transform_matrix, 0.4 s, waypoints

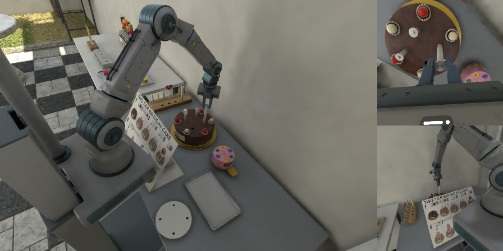R 607 -17 225, 0 0 -100, 48 -88 0, 21. Base. Camera -86 -489 882, 54 46 -70, 69 -72 6
matrix: 0.876 0.483 0.003 0.607 0.483 -0.876 -0.004 -0.017 0.000 0.005 -1.000 0.225; gripper: 0.021
base: 0.000 0.000 0.000

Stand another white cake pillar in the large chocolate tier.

matrix: 0.880 0.475 0.003 0.607 0.475 -0.880 -0.004 -0.017 0.000 0.005 -1.000 0.190; gripper: 0.017
